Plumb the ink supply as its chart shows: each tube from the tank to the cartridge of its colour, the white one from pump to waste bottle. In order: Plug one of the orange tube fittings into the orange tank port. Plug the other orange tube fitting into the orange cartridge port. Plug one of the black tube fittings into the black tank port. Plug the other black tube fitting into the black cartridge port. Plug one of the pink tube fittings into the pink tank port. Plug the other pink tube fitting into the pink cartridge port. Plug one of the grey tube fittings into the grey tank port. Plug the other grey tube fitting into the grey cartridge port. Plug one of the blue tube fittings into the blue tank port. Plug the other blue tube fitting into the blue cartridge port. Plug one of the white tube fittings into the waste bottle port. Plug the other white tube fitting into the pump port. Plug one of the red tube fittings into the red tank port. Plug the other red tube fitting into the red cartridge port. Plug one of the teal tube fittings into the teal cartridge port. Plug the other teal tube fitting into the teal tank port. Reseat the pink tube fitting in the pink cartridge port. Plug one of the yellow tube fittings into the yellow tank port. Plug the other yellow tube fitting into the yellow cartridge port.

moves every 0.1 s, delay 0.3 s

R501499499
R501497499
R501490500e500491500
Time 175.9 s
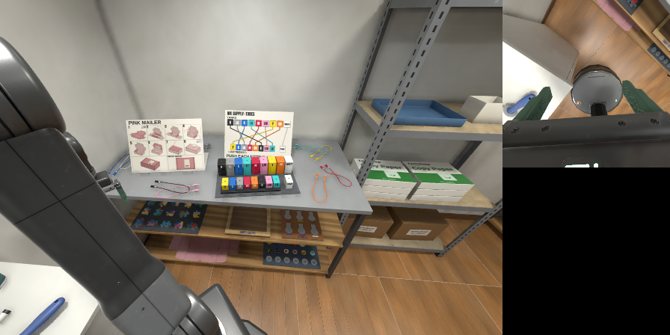C539 R382626351500600500580500560110e434516293 E462539

R501481500e500482500
R501476499e500477500
R501477499e500478500
R501480499e499479501
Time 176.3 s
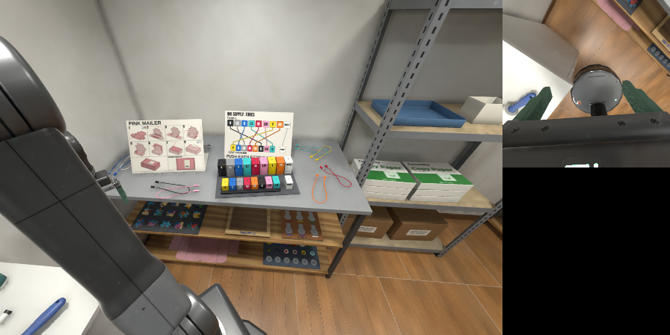C539 R382625351500600500580500560110e434516293 E462539

R500487500e498484501
hold
hold
hold
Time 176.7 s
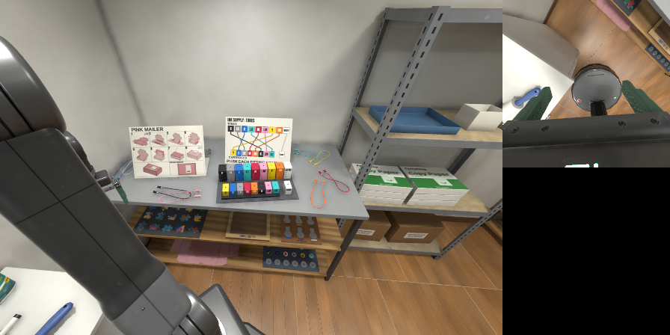C539 R382626351500600500580500560110e434516293 E462538

hold
hold
B502499500
B509496500
B519491500
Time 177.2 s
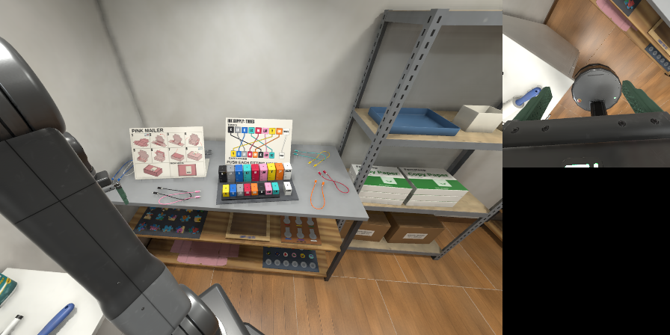C539 R382626351500600500580500560110e434516294 E462539

B530485500
B540480500
B548476499
B554474499
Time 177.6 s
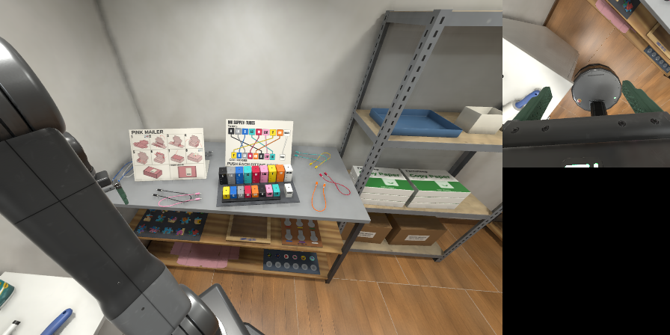C539 R382626351500600500580500560110e434516294 E462539

B558472500
B560471500
B559471500
B557472499
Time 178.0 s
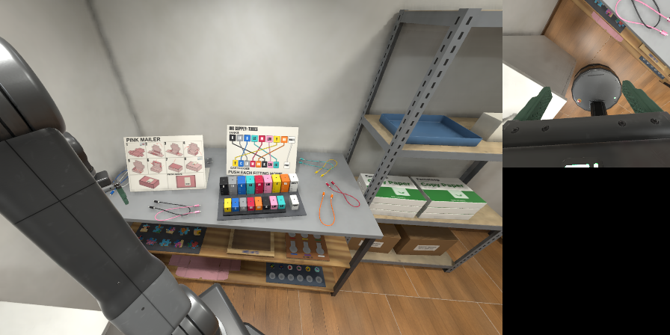C539 R382626351500600500580500560110e434516294 E462539

B553474499
B546478500
B538482500
B529486500
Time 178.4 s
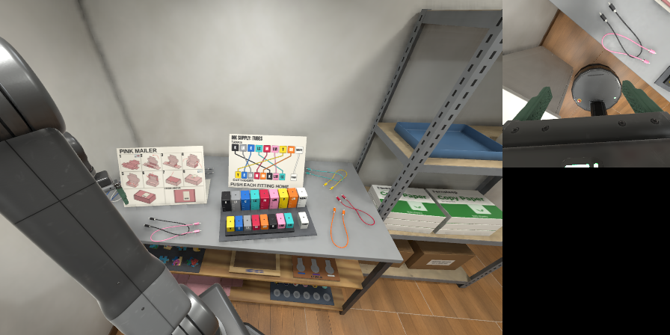C539 R382626351500600500580500560110e435516290 E462539

R501499498 B518491500
B508496500
hold
hold
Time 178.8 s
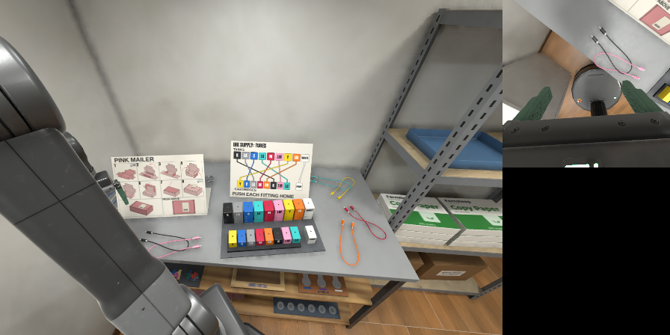C539 R383626350500600500580500560110e434516292 E462539

hold
hold
hold
hold
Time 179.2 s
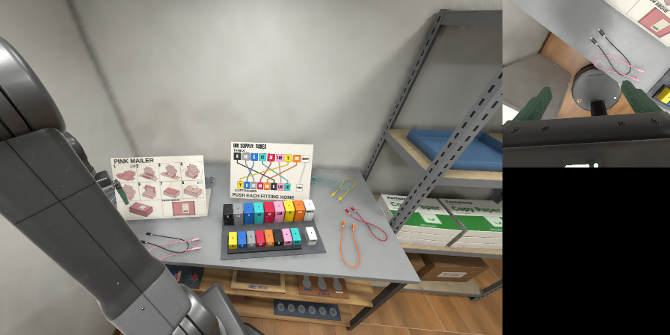C539 R382626351500600500580500560110e434516294 E462539

R507501500499502500460
R514503501498505500460
R526505502497509500460
R537508504496513501500
R550511505495520502460
